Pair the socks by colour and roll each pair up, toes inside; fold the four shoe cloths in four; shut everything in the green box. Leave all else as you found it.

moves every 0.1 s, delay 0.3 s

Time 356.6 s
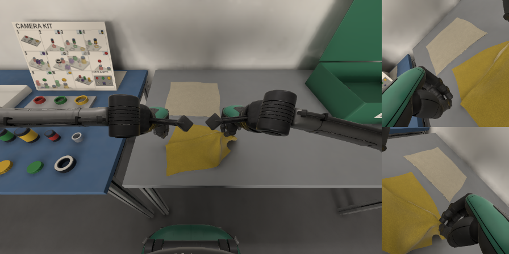C551 R532590317500600501485499599000t517546621i521558625m504554624r488552622l473554609e617549265 L482592317500600502489502401000t515457624i521446625m504448625r488448622l472446609e396535275 E500543

L508509508501503500500t500508500i500493500m500492500r500492500l500492500
L508509507501503500500t500502500i500498500m500498500r500498500l501498500
L505509505t500506500i500494500m500494500r500494500l501494500
L501508502500501499500t501502500i500498500m500498500r500498500l501498500
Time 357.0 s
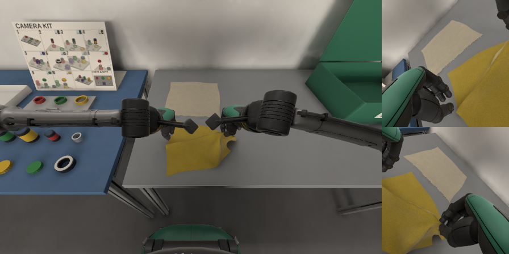C551 R532590317500600501485499599000t517546621i521558625m504554624r488552622l473554609e617549265 L486596321500600502484502401010t515466624i521440625m504440625r487440622l472438609e399537278 E500543

L500507500t500508500i500493500m500493500r500493500l500493500
L500506499500500500500t500502500i500498500m500498500r500498500l500498500
L500507499t500507500i500493500m500494500r500493500l500493500
L500507499t500502500i500498500m500498500r500498500l500498500
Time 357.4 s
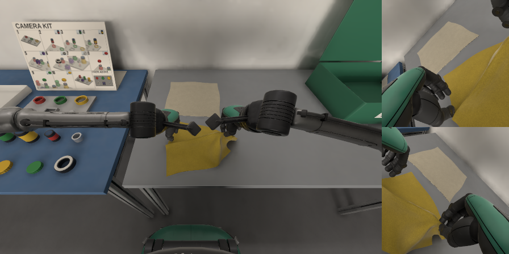C551 R532590317500600501485499599000t517546621i521558625m504554624r488552622l473554609e617549265 L488599323500600503482503402021t515471624i521435625m504435625r487435622l473433609e400539279 E500543

L500507500t500507500i500493500m500493500r500493500l500493500
L500507500t500502500i500498500m500498500r500498500l500498500
L500509500t500507500i500493500m500493500r500494500l500493500e501501501
L500512500t500502500i500498500m500498500r500499500l500498500e502502501
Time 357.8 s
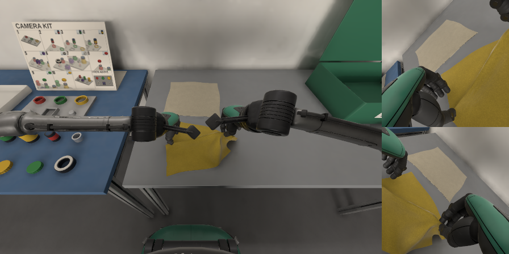C551 R532590317500600501485499599000t517546621i521558625m504554624r488552622l473554609e617549265 L488603322500600503482503402032t515477624i521429625m504429625r487429622l472427609e400540279 E500543

L500513500t500507500i500494500m500494500r500494500l500494500
L500513499
L499511499
L499509500
